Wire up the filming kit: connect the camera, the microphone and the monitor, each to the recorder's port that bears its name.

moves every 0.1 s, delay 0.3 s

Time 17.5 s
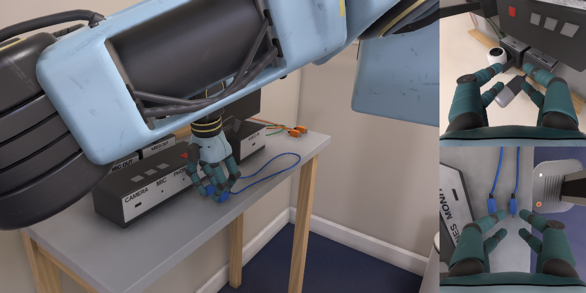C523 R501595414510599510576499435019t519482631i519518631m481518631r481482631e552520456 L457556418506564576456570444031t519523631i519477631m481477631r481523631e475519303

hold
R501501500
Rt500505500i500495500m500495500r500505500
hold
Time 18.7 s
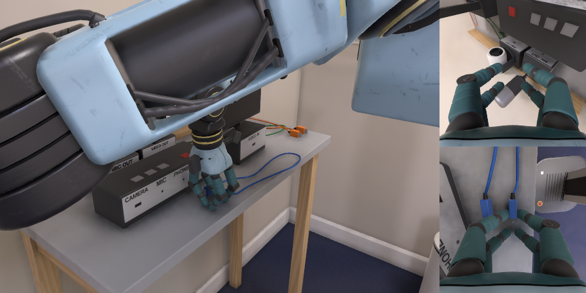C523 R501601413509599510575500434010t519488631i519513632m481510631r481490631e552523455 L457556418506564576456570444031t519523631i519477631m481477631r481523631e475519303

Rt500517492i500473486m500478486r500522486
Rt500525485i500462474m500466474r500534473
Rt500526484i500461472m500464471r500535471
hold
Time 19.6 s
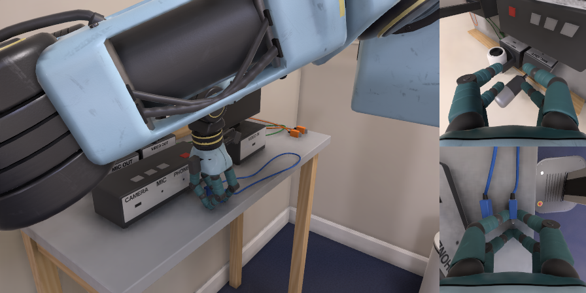C523 R501601414509599510575500434005t519490630i519511631m481505630r481496630e552523455 L457556418506564576456570444031t519523631i519477631m481477631r481523631e475519303

R491471513491518506500t500514494i500476488m500480488r500520488
R487471518487525508500t500517491i500472484m500476484r500524484
R484472521484530508500t500520489i500469481m500472481r500527481
R483472522482532507500t500522487i500466477m500469477r500530477
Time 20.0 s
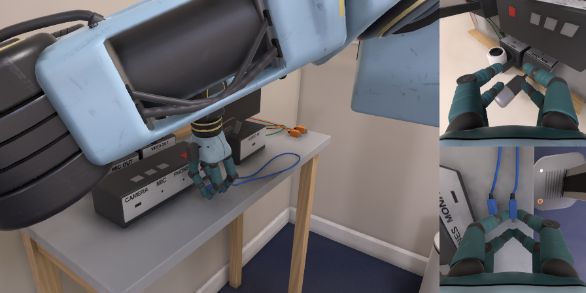C523 R500594415507599507572500430006t519489630i519512631m481505630r481495630e553520458 L457556418506564576456571444031t519523631i519477631m481477631r481523631e475519303

R483473523481532505500t500524486i500462473m500466474r500533474
R483473522480532504500t500525485i500461471m500465472r500534472e521499517
R483473523478531502500
R483473523478531501500
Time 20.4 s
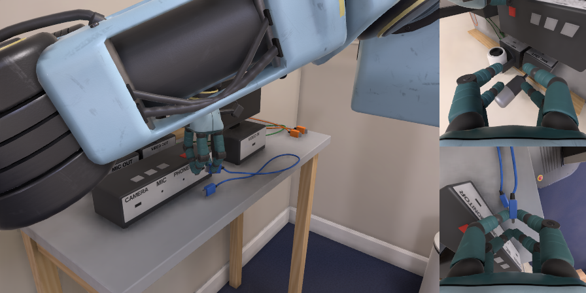C523 R494584421498599488545491411005t519490630i519511631m481505630r481495629e560519467 L457556418506564576456571444031t519523631i519477631m481477631r481523631e475519303

R483473523477530499500
R483473522476530498500
R483474522475528496500 L515499501
R482474522474527495500 L540500503
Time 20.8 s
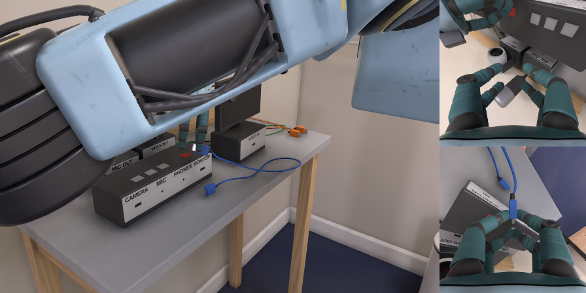C523 R487574428486593466509467406005t519490630i519511631m481505630r481496629e567519473 L457556418506564576456571444031t519523631i519477631m481477631r481523631e475519303

R482480517475524494500 L563501505500501499500
R482488508478521494500 L575501506
R485496502484515495500 L564500505
R491500499491508497500 L539499503
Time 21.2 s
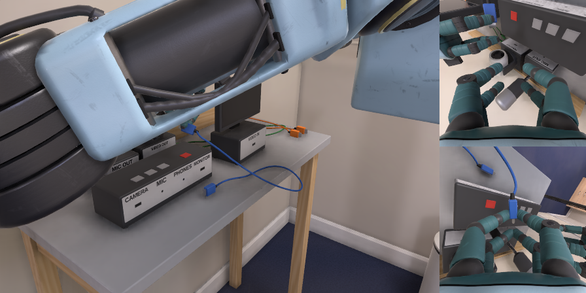C523 R480565436475581447475442423005t519490629i519511631m481505630r481496629e570521474 L462556419506564576456570444031t519523631i519477631m481477631r481523631e476519302

R497500499t500522487i500463474m500468475r500532475
Rt500517492i500470482m500475483r500525483
Rt500511495i500478489m500482490r500517490
Rt500510496i500480490m500484491r500516491 L501499500
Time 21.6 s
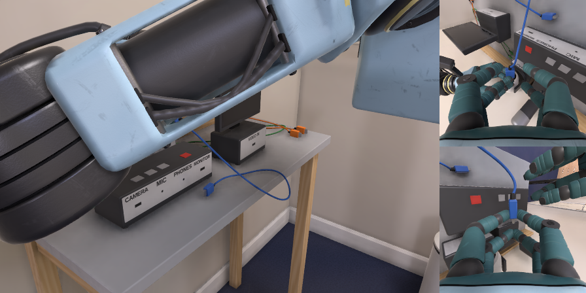C523 R475561438469570436457429444005t519490629i519511631m481505630r481496629e569523472 L483556421507564576457571444031t519523631i519477631m481477631r481523631e477522302

hold
hold
L502505507501499499500
L503510513
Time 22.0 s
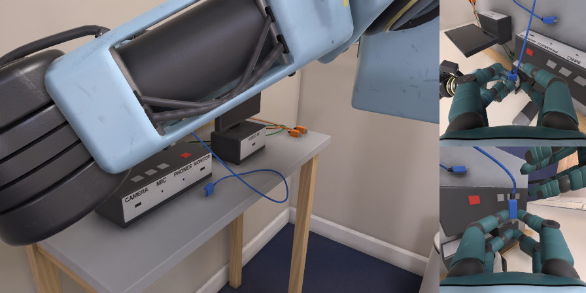C523 R474561437468570436457429444006t519489630i519511631m481505630r481495630e569523472 L484556421507564576457571444031t519523631i519477631m481477631r481523631e477522302

L503513516502499499500
L503512515502499499500
L503511513
L503509511
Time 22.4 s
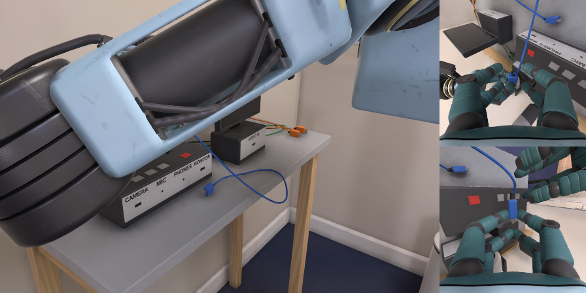C523 R474562437468570436457429444006t519489630i519511631m481506630r481495630e569523472 L484559424508564577458572445031t519523631i519477631m481477631r481523631e477524304

L502506507
hold
L501500501
Lt500495500i500505500m500505500r500495500
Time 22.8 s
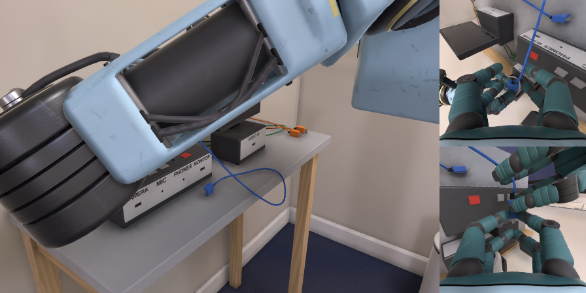C523 R474562437468570436457429444006t519489630i519511631m481506630r481495630e569523472 L485563428508562578459573446031t519523631i519477631m481477631r481523631e477528309

hold
Lt500495500i500505500m500505500r500494500
Lt500495500i500505500m500505500r500494500
Lt500495500i500505500m500505500r500495500
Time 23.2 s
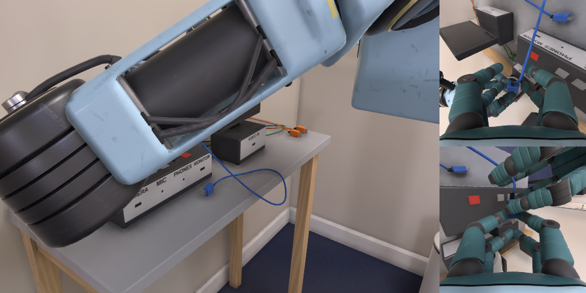C523 R474562437468570436457429444006t519489630i519511631m481506630r481495630e569523472 L485563429508562578459573445027t519521631i519478631m481479631r481521631e478528310

Lt500495500i500505500m500505500r500499500
Lt500495500i500505500m500500499r500500499
Lt500495500i500505500m500500499r500500499
Lt500495500i500505500
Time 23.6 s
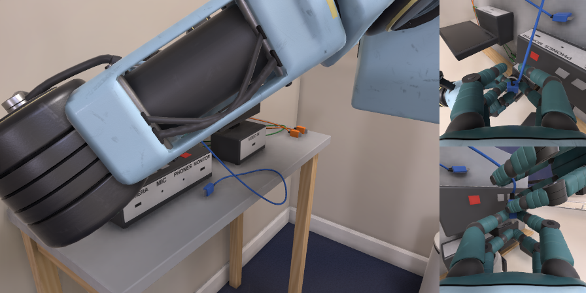C523 R474562437469570436457429444006t519489630i519511631m481506630r481495630e569523472 L485563429508562578459573445015t519515631i519484631m481483632r481517632e478528310

Lt500495500i500505500
Lt500495500i500505500
Lt500495500i500505500
Lt500495500i500505500
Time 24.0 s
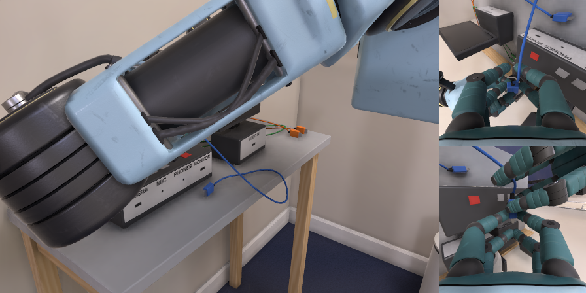C523 R474562437469570436457429444006t519489630i519511631m481506630r481495630e569523472 L485563429508562578459573445004t519509631i519490631m481482631r481518631e478528310

Lt500494500i500506500
Lt500494499i500507499
Lt500491495i500514493m500511496r500488496
Lt500481489i500528483m500527488r500473488
Lt500473481i500540469m500538477r500461477
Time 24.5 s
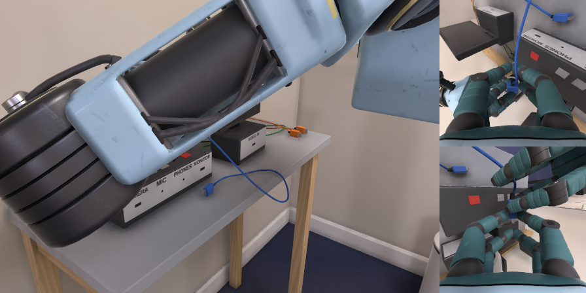C523 R474562437469570436457429444006t519489630i519511631m481506630r481495630e569523472 L485563429508562578459573445000t519505633i519492633m481482631r481518631e478528310

Lt500471479i500542465m500541473r500459473
hold
Lt500472480
Rt500508497i500485493m500488494r500512494
Rt500502499i500496498m500496498r500503498
Rt500499500i500501500m500501500r500499500
Rt500497500i500503500m500503500r500497500
Rt500495500i500505500m500507500r500494500
Rt500490500i500508499m500511500r500489500
Rt500494501i500506500m500510501r500489501
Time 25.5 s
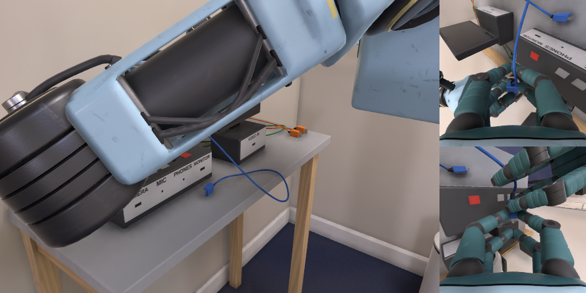C523 R474561437469570436457429444009t519488630i519513631m481507630r481493630e569523472 L485563429508562578459573445000t519503631i519494633m481485631r481515631e478528310

Ri500503500m500508501
R502497502
R506489510
R509481516501500501500
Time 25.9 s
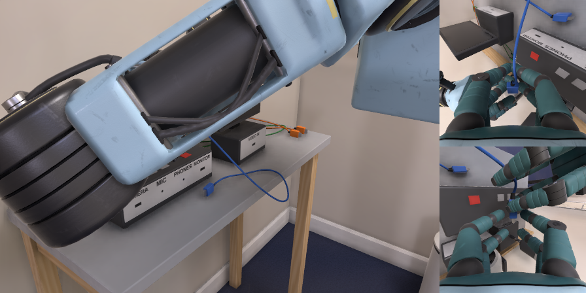C523 R474562437468570436457429444024t519480631i519520631m481517631r481483630e569523472 L485563429508562578459573445000t519503631i519494633m481485631r481515631e478528310

R507481514504498505500r500499500
R501488505509496509500t500505500i500495500m500495500r500504500e505493507 L501502496498500502500
R491501490515493516500e500497502 L497514480490499508500
R481511477521491521500t500505500m500495500 L494527462483499514500
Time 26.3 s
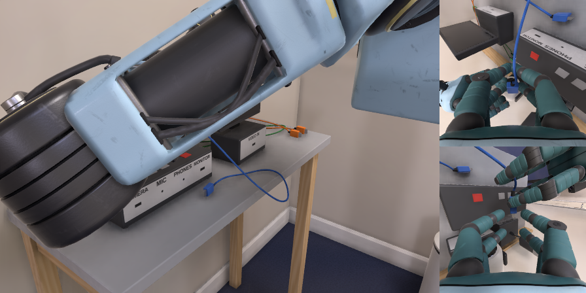C523 R476558441468570436457429444024t519480631i519520631m481520631r481481631e570522473 L485563429508562578459573446000t519503631i519494633m481485631r481515631e478528310

R475519468526489524500t500505500i500495500m500495500r500504500 L491536451477499518500
R472523463529488525500t500505500i500495500m500495500r500504500 L491539447475500520500
R471524462531487524500t500505500m500495500r500504500 L491539447474500520500
R471524461532487523500t500501500i500498500m500499500r500502500 L491539447474500520500
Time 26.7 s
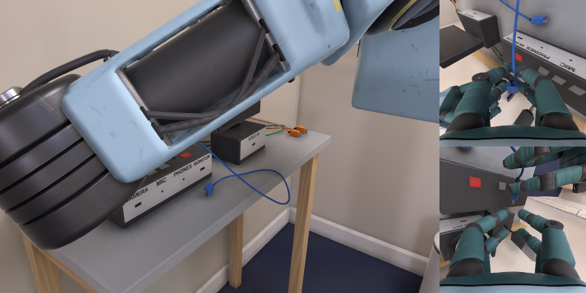C523 R471559438459574447477435428015t519485631i519516631m481515631r481484631e571521475 L483569421500572569452561437000t519503631i519494633m481485631r481515631e478527307

R471524461532487522500t500505498i500493497m500492497r500507497 L492539450474500518500
R473524463531488521500t500501500i500499500m500499500r500501500 L492538455476500517500
R477523469527490517500t500505498i500494498m500493497r500506498 L494534466482500513500
R483522476522493513500t500507497i500490496m500490495r500510496 L496529477487500509500
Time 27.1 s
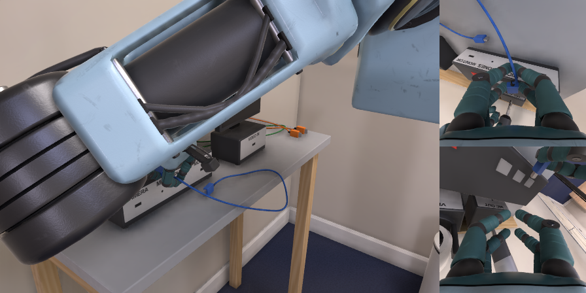C523 R461568425444576467505464407006t519489631i519511631m481511631r481488631e565523469 L479584402481587545442526423000t519503631i519494633m481485631r481515631e479526303

R491520485514496508500t500499501i500501501m500502501r500499501 L498518488
R497518493507498504500r500498502
R500515498
R501511499
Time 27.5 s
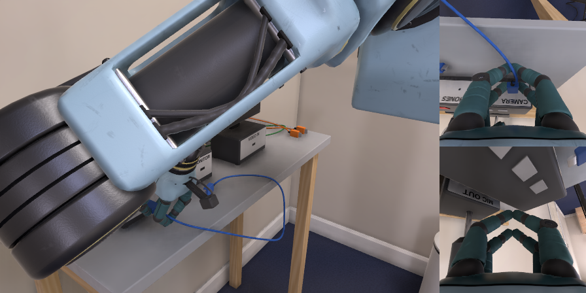C523 R452576415432572483521496402000t519494629i519506629m481505629r481493629e558525460 L477595390468591526440502420000t519503631i519494633m481485631r481515631e480528302

Rt500499500
hold
R501506501t501499500
Rt501499500i500502501
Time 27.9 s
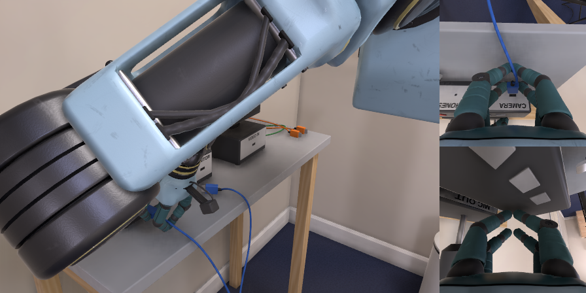C523 R452580414431570485522500402001t518491631i519508630m481509631r481491631e557527457 L477596389467591525440500420000t519503631i519494633m481485631r481515631e480529303

Ri500503502
hold
hold
Rt501499501i500504502 L500500501
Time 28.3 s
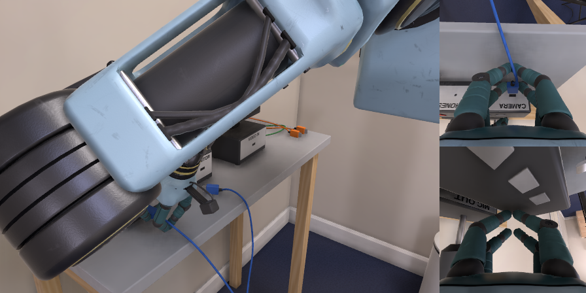C523 R452580414431570485522500402001t518491631i519508630m481509631r481491631e557527457 L477596389467591525440500420000t519503631i519494633m481485631r481515631e480529303

hold
Ri500505503
Rt502499501
Ri500505503
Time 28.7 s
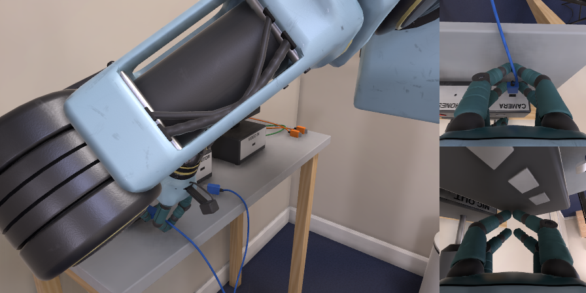C523 R452580414431570484522500402001t518491631i519508630m481509631r481491631e557527457 L477596389467591525440500420000t519503631i519494633m481485631r481515631e480529303

Ri500506503
hold
hold
Ri500507503
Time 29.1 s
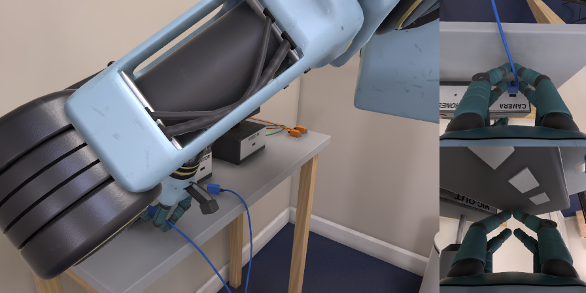C523 R452580414431570484522500402001t518491631i519508631m481509631r481491631e557527457 L477596390467591525440500420000t519503631i519494633m481485631r481515631e480529303

hold
hold
hold
Rt502498501i500508503 L497499502500501500500
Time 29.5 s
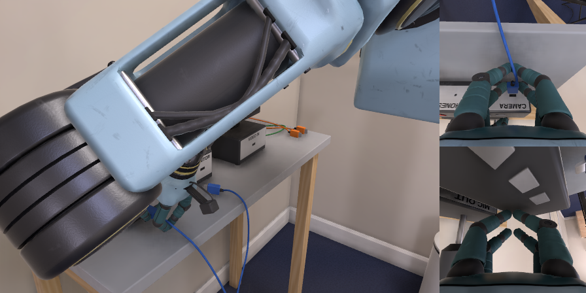C523 R452580414431570484522500402001t518491631i519508631m481509631r481491631e557527457 L477596390467591525440500420000t519503631i519494633m481485631r481515631e480529303

L495499503500502500500
Rt502498500 L493498504500502500500
Rt502497500i500508503 L494499505500502500500
Ri500509503 L494499505
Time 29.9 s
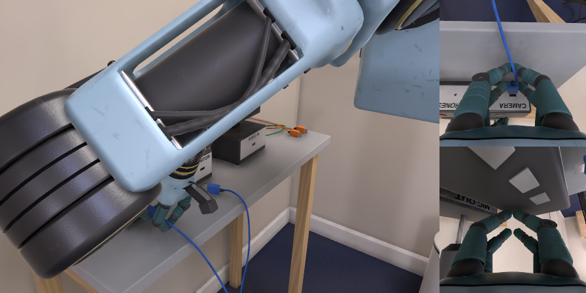C523 R452580414431570484522500402001t518491631i519508631m481509631r481491631e557527457 L476596390468591525439500421000t519503631i519494633m481485631r481515631e480529303

L494499505
L494499505
Rt501497502 L493500506
Ri500510503 L491500507
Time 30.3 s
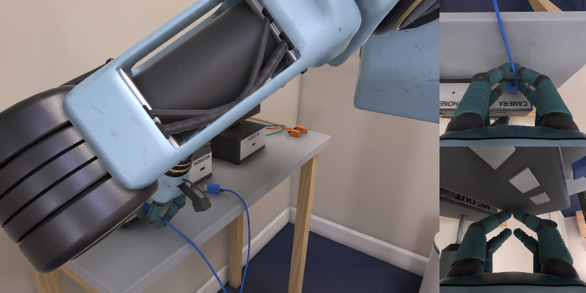C523 R452580414431570484522500402001t519491630i519508631m481509631r481491631e557527457 L474596391468591525438500422000t519503631i519494633m481485631r481515631e480528304

L490500508
hold
hold
R500507501t501498501 L493500505
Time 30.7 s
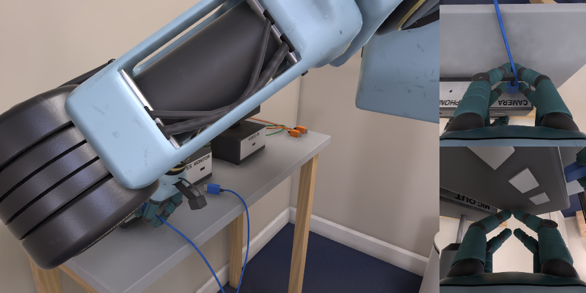C523 R452580414431570485522500402003t519490631i519510631m481509631r481491631e557527457 L472596393468591525437500422000t519503631i519494633m481485631r481515631e479529305

hold
Ri500507502
L494500505
Rt501499500i500506502
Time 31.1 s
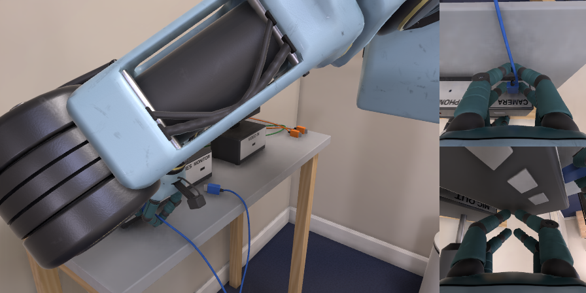C523 R452579414430570485522501402005t519490631i519511632m481509631r481491631e557527456 L472596393469591525437500422000t519503631i519494633m481485631r481515631e479529306

hold
Rt501500500i500505502 L496500503500500500500
L498500502
Ri500504502 L500500500
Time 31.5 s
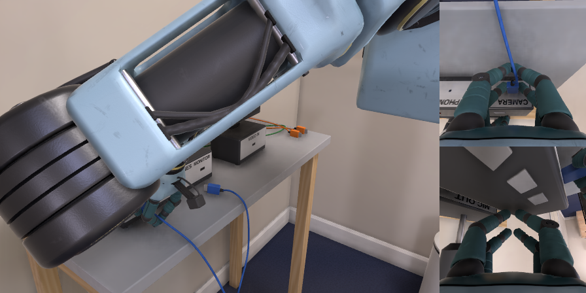C523 R452579414430570485522501402006t519489631i519511632m481509631r481491631e557527457 L472596393468591525437500422000t519503631i519494633m481485631r481515631e479529306

L501500499
Rt501501500 L501500499
Ri500503501
Ri500502501
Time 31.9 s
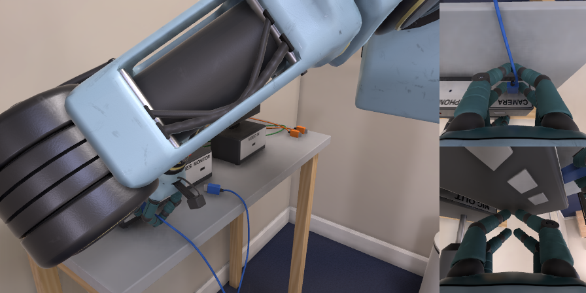C523 R452579414431570484522500402006t519489631i519512632m481509631r481491631e557527457 L472596393468591525437500422000t519503631i519494633m481485631r481515631e479528305

Rt500501500
Ri500501501
R500506501i500500501 Lt500473481i500541465m500540473r500461473
R500501501 Lt500483488i500531477m500531482r500470482
R500496501i500499501 Lt500504497i500505493m500510495r500490495
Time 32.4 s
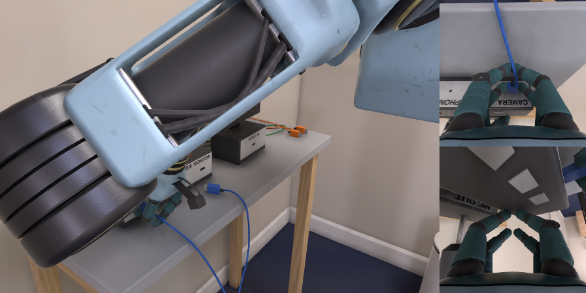C523 R452580414431570484522500402006t519490631i519512631m481509631r481491631e557527457 L472596393468591525437500422000t519503631i519494633m481485631r481515631e479528305

R500491501 L501500499t500518500i500485498m500494500r500506500
R501487500i500498500 Lt500519501i500482500m500492501r500509501
R502489500i500498499 Lm500492501r500510501
R502492501500501500500t500494500i500504499m500506500r500495500 L502497500t500506501i500492501r500506501e497497502
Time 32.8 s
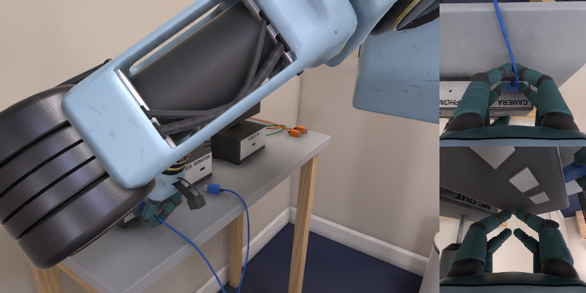C523 R451579414431571485522500402005t519491631i519512632m481509631r481491631e557527457 L472596392469592525437500422000t519506630i519494630m481484631r481516630e479528305

R501490510498504496500t500487500i500511499m500513500r500487500 L501487501t500513500i500485500m500486500r500513500
R501486520495508490500r500488500 L501476501499501500500t500524500i500475500m500477500r500523500
R505487530493513484500e493481505 L500467504497506500500t500534500i500465500m500467500r500533500
R512492534491518479500i500504500 L498464507496512500500t500529500i500467500m500468500r500532500
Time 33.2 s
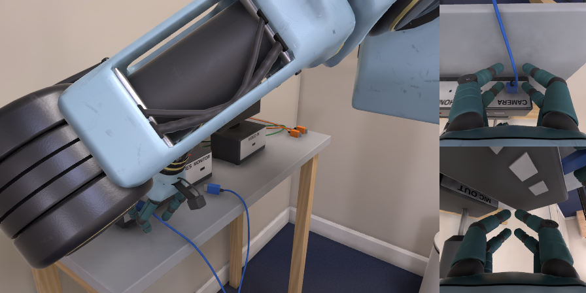C523 R452576414431571485521500402008t519488631i519512631m481512631r481489631e557526458 L472595392469591525437500422030t519523631i519478631m481476631r481525631e479528305

R526495529491522476500 L496463512493519499500t500518499i500477499
R541497520492524474500 L495463515491525499500t500510499r500512499
R556498509494525474500 L494467518490530498500m500496499
R566499502496526475500 L494471519491532498500
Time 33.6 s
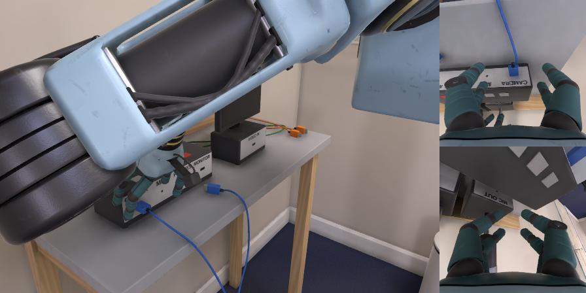C523 R454572425444582489503489401027t519478631i519521631m481522631r481478631e555520460 L471584394471592525430498428100t519559632i519443632m481442632r481558632e477524305

R570500498498527475500 L493480519492533498500
R570503497499527476500 L493488519493533498500
R561512497501524479500e509504507 L493495519494534498500
R549524498502520483500 L493498519495534498500
